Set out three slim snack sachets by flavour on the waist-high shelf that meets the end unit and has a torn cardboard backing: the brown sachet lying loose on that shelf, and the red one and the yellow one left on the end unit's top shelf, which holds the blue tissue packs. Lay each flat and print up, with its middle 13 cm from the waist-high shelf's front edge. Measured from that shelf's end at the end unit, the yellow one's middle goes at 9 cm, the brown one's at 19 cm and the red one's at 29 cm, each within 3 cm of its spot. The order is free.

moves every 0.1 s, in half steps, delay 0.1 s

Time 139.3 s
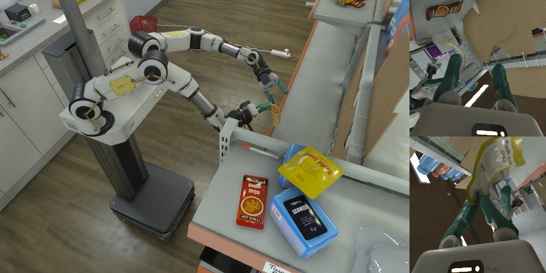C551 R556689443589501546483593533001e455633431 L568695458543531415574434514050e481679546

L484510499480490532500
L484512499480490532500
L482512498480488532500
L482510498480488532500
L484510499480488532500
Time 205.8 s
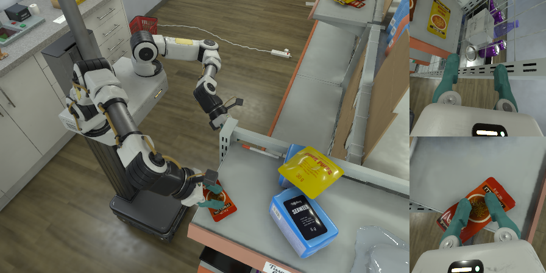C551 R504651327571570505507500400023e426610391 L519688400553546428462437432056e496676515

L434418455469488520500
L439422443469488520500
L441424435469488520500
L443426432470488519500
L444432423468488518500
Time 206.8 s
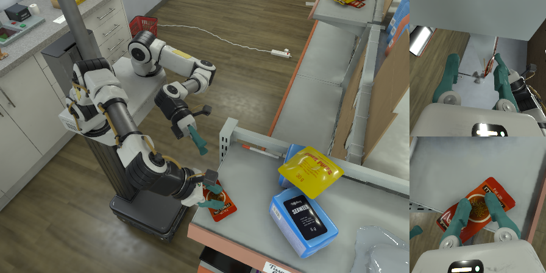C551 R504651327571570504507500400023e426610392 L493657366555525421500405470056e491675477

L473488415473492514500
L480492438480494509500
L488494469488496504500
hold
hold
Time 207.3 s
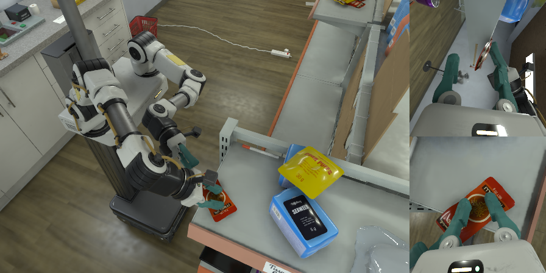C551 R504651326571570505507500400023e426610392 L488655349558517421511402486056e481674461

hold
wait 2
L501498503
R498500503 L502498504
hold
hold
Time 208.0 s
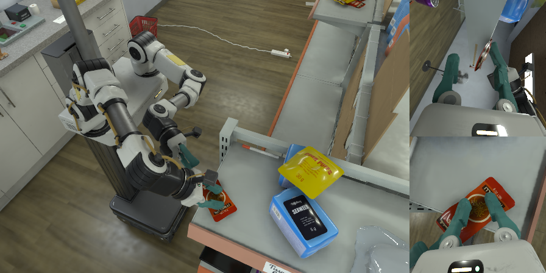C551 R504651326571570505507500400023e426610392 L489655349558517420510401486056e481674461

hold
hold
R491500506 L510500480
R488500509 L524500458502500501500
R488500509 L529500450
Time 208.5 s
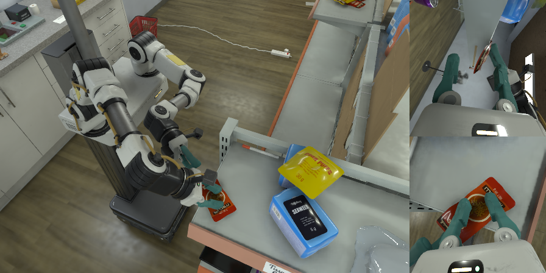C551 R503651327571570504507500400023e425609392 L490656347558517420510401486056e481673460

L525498456500500500470
L513490480
L501482498
L497482508
hold
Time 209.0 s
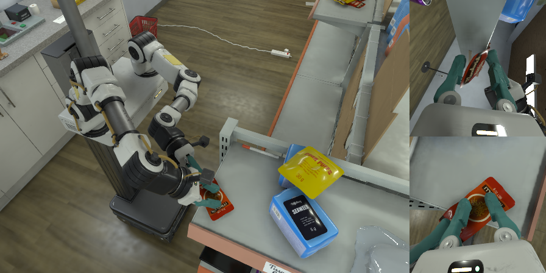C551 R502651327571570505506500400023e424608393 L494655339558518421511402486037e477669455

hold
L498500503500500500474
hold
L498498503
hold
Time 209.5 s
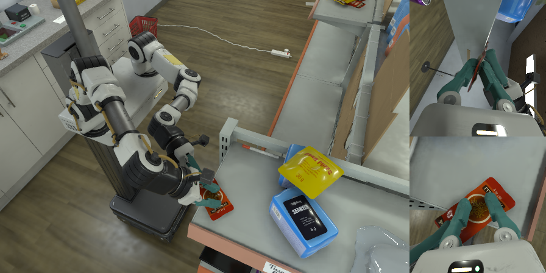C551 R502651327571570505507500400023e424608393 L494654340558518421511402486001e477669455

R499498502500502500500 L498496503
R497482498500512496500 L498486503503500502500
R496462488501524491500 L500474504507500504500
R492446460500532486500 L499452506512500507500
R487444431498536485500 L499434509514502511500
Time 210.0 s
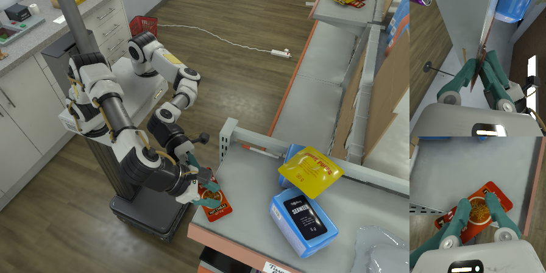C551 R502647325574567498497500400023e423607394 L495651340558521421512402483000e477667454

R483454417496538483500 L499426509516500512500
R484468427496538483500 L502432508516500512500
R490482456497526489500 L500456507
R495490485 L500478507504500505500
L500494507
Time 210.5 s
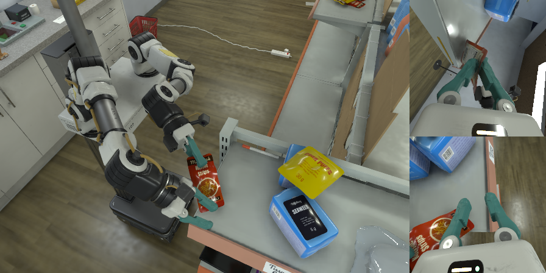C551 R499639309578559477471501404023e423608392 L495637340555535424520406472000e473654451

L500498504500500500500
L498500503
hold
hold
R499496506
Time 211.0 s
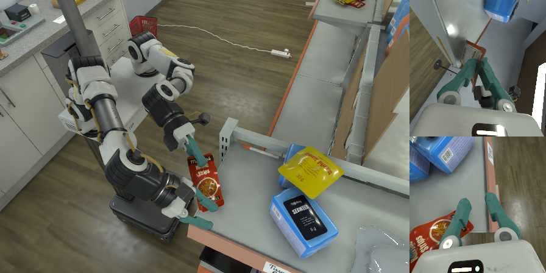C551 R499639309578559476470500404023e423608392 L495637341555535424521406472000e472654451

R497496508
hold
hold
hold
R475482494500500500540 L501468506498498499500
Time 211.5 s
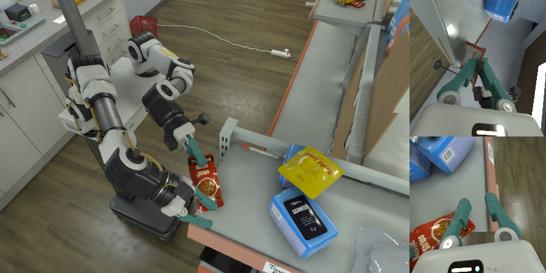C551 R499639310578558476470500404023e423607393 L495637341555535424521406472000e472654451

R448466485500500500540 L503436507495498497500
R423448476500500500540 L503406511493496496500
R413444474500500500540 L502394515493494493500
R422450478500500500530 L514392530494492494500
R444464484 L527404547493492496500
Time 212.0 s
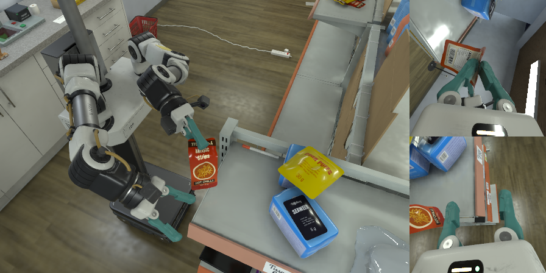C551 R485630304577559476470500405069e418605392 L496619342559530425518405476000e468645449

R472478492 L544430570496490500500
R491490499 L554458588500488500500
L559478598503486502500
L559490598503488502500
L558494600502488504500e558502566
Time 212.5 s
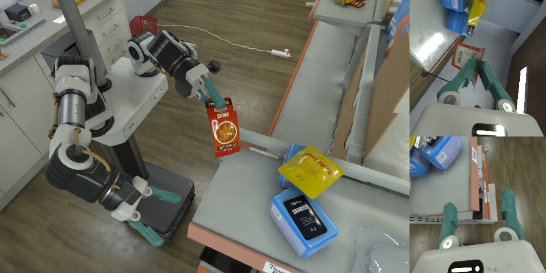C551 R480626302577559476470500405072e416606390 L508607360565529430520404478000e476639457

L558498600502488504500e555496571
L559498598502488504500e546498571
L562500597504488505500
L566510595504488505500
L568520591503486502500e534514570
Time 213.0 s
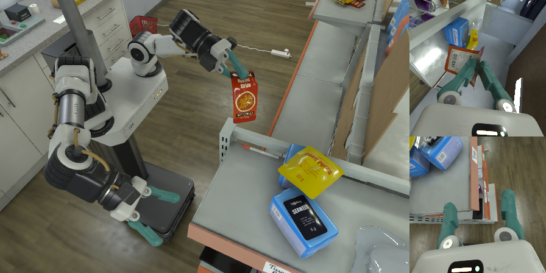C551 R479626302577559476470501405072e416606390 L522606383571533437525405479000e488640474

L572536582503486502500e531516571
L572550573502484504500
L573562561501484506500
L572568554502486504500
R498498503 L573572550502486504500
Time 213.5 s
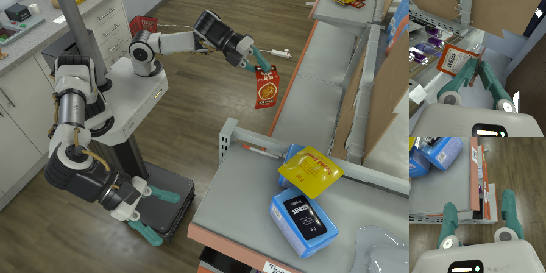C551 R480626302577559476470501405072e416606390 L540617400577535447529406480001e495646490

L570572550501486503500
L570572550501484503500
L569570552502484501500
L570570550503486502500
L570572550501486503500
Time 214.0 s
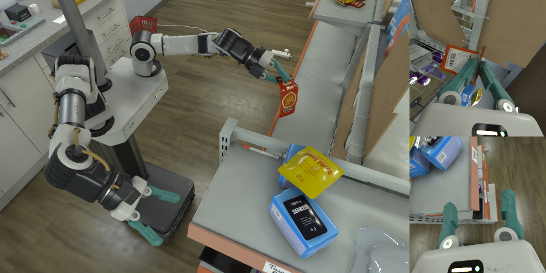C551 R480626303577559476470501405072e416606390 L556634411582538456533407483001e498656499

L569574548501486503500
L566576545501486503500
L560582540502488504500
L554590534502490504500
L545596526502492504500
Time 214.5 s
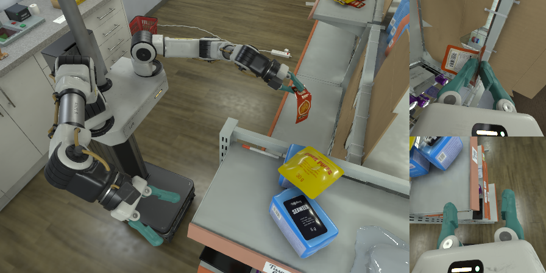C551 R480626303577559476470500405072e416606390 L574655422585541467538409485001e498665504

L540602520501494506500
L534602514501496506500
L530604512501498506500
L529604511501498506500e490544489
L530606509501498506500e489546479
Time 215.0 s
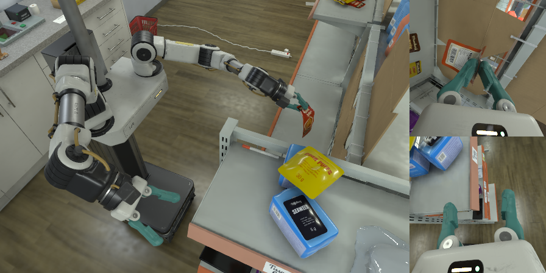C551 R480626303577559476470500405072e416605390 L584680426584545471543411485001e497674504

L528606508503496507500e488540474
L528602508
L521582508502498504500
L515558507501498503500
L506528506
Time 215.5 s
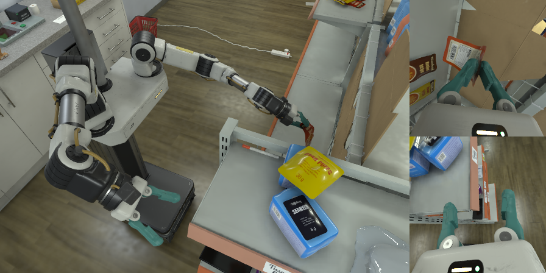C551 R480626302577559476470500405072e416606390 L591704427583549474547413485001e495683500

L501508503
hold
hold
hold
hold
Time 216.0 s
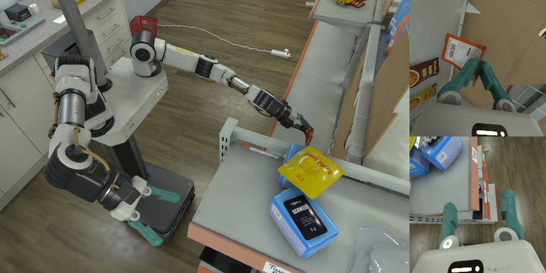C551 R479626303577559476470500405072e416606390 L591706427583549474547413485001e494683498

hold
L496496502
hold
hold
hold
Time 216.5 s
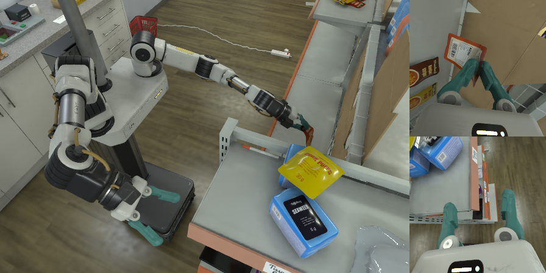C551 R480626303577559476470500405072e416606390 L591706427583549474547413485001e494683499

L502518504
L505538503501502503500
L501554506
L494556510
L481554516501500503500
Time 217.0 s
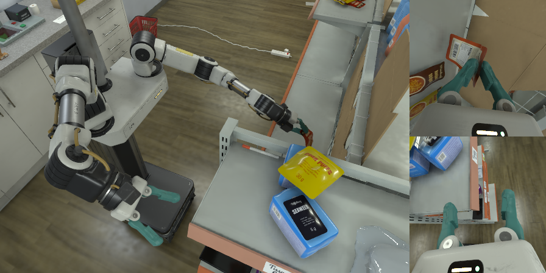C551 R480626302577559476470500405072e416606390 L592714428582551474548414485001e494685497

L470550519
L462548519501500506500
L460548520503500507500
L460548520502500508500e491518530
L460546520502500508500e495508530
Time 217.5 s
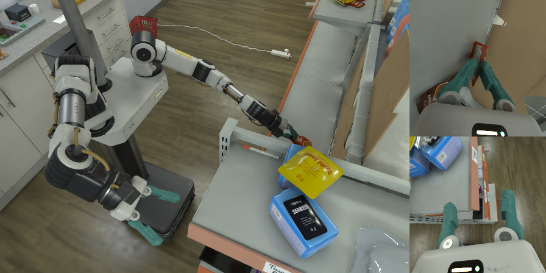C551 R479626303577559476470500405072e416606390 L584726432580554474551416484001e491693503

L465540518502500508500e497504524
L473530514503500507520
L485516509
L492506505
hold
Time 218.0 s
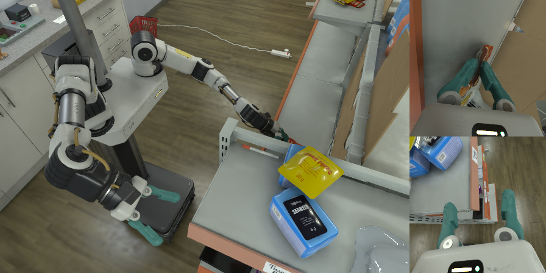C551 R480626303577559476470500405072e416606390 L578734435578557475555418483009e489695509

hold
hold
L499498502501500503500
L498500503505500515500
L492500505508500529500
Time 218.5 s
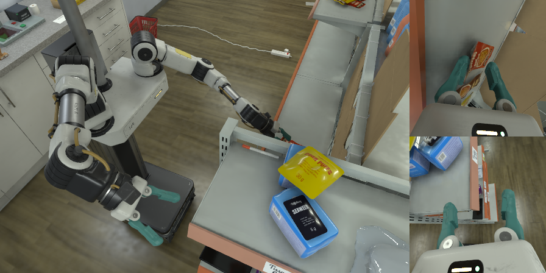C551 R480626303577559476470500405072e416606390 L578734435577559475556419482026e489695509

L483500508512500538500
L474500512512500541500
L457492520512500538500
L444486526509500534500
L453488523507500523500
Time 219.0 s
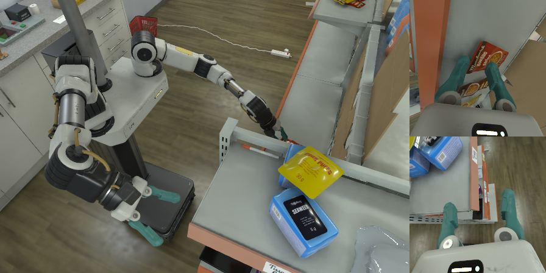C551 R480626302577559476470501405072e416606390 L572734437556581482577441476026e492689507

L478494512
hold
hold
hold
L490476513
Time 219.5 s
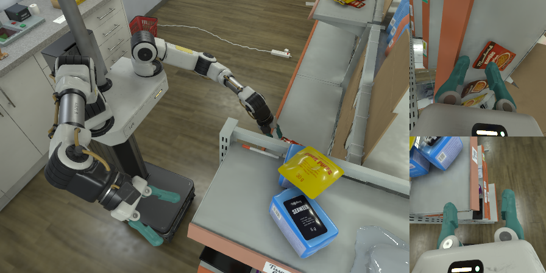C551 R480626302577559476470500405072e416606390 L568733439550585484581447474026e492688509

L480454525500500500540
L474434538500500500540
L473426544500500500540
L474422550500500500540e494488548
L478422555500500500540e493488545
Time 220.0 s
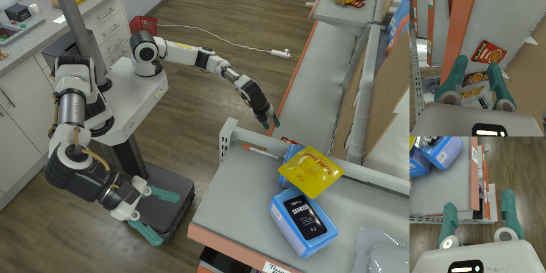C551 R479626303577559476470501405072e416606390 L563720446551585484581447474043e492686518

L480424558
L483426558
L484438549
L489452538
L492472521
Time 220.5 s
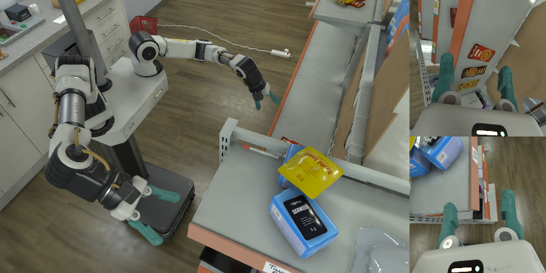C551 R480626303577559476470500405072e416606390 L559704458551585484581447474072e490683529

hold
hold
hold
hold
hold
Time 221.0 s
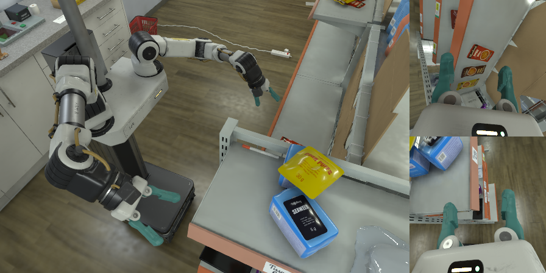C551 R480626303577559476470500405072e416606390 L558702460550585484581447474072e489682530

hold
hold
L499498502
hold
hold
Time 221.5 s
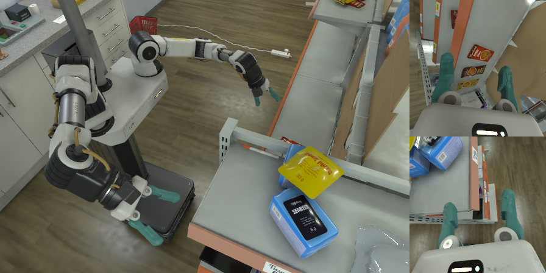C551 R480626303577559476470500405072e416606390 L558702460550585484581447474072e489682530

done
